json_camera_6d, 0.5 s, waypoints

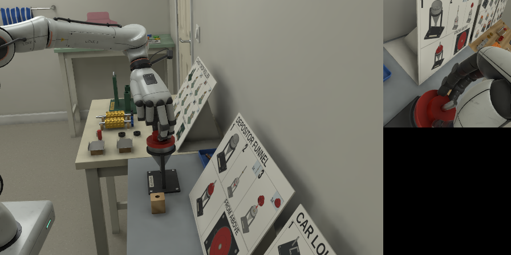R -96 11 1218, 2 91 41, 44 36 -82, 41, tips 20 33 177, 34 95 178, 9 95 177, -14 61 79, -31 59 72. Base. Camera 675, -2 -92 -40
{"arm": {"position": [-0.096, 0.011, 1.218], "rotation": [0.899, -0.193, 0.392, 0.437, 0.362, -0.823], "gripper": 0.041, "thumb": [0.020, 0.033, 0.177], "index": [0.034, 0.095, 0.178], "middle": [0.009, 0.095, 0.177], "ring": [-0.014, 0.061, 0.079], "little": [-0.031, 0.059, 0.072]}, "base": [0.000, 0.000, 0.000]}

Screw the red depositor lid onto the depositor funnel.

{"arm": {"position": [-0.094, 0.008, 1.218], "rotation": [0.982, -0.079, 0.171, 0.188, 0.397, -0.898], "gripper": 0.044, "thumb": [0.021, 0.032, 0.176], "index": [0.034, 0.097, 0.178], "middle": [0.009, 0.097, 0.176], "ring": [-0.014, 0.062, 0.079], "little": [-0.031, 0.059, 0.072]}, "base": [0.000, 0.000, 0.000]}
